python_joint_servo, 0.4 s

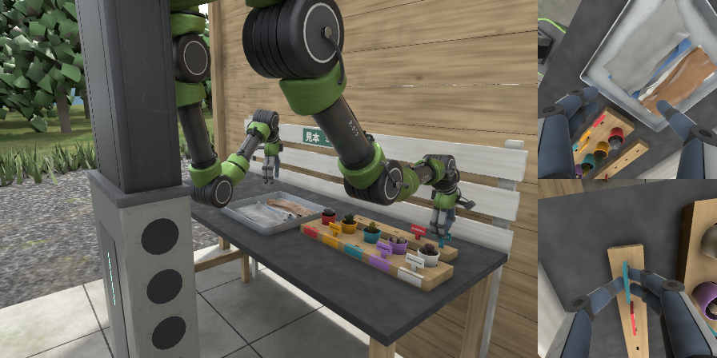R joints -6 38 55 -6 -53 -171, 756 -165 876, 0 0 -100, -100 3 0, 0, tips 0 -9 145, 12 7 147, -12 8 147. L joints 19 8 121 -10 -90 -168, 502 386 992, 0 0 -100, 82 57 0, 79, tips 0 49 145, 12 -47 147, -12 -48 147. Torso joints 654. Base. Camera -288 -658 1320, 58 78 -25, 80 -60 -1
right.servo_j([-0.096, 0.662, 0.952, -0.101, -0.917, -2.988])
right.gripper.move(0.000)
right.move_thumb(0.000, -0.009, 0.145)
right.move_index(0.012, 0.007, 0.147)
right.move_middle(-0.012, 0.008, 0.147)
left.servo_j([0.335, 0.143, 2.109, -0.168, -1.566, -2.930])
left.gripper.move(0.079)
left.move_thumb(0.000, 0.049, 0.145)
left.move_index(0.012, -0.047, 0.147)
left.move_middle(-0.012, -0.048, 0.147)
torso.move(0.654)
base.move(0.000, 0.000, 0.000)

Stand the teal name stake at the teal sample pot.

right.servo_j([-0.098, 0.660, 1.020, -0.101, -0.983, -2.988])
right.move_thumb(0.000, 0.002, 0.140)
right.move_index(0.012, -0.002, 0.143)
right.move_middle(-0.012, -0.002, 0.143)
left.move_index(0.012, -0.048, 0.147)
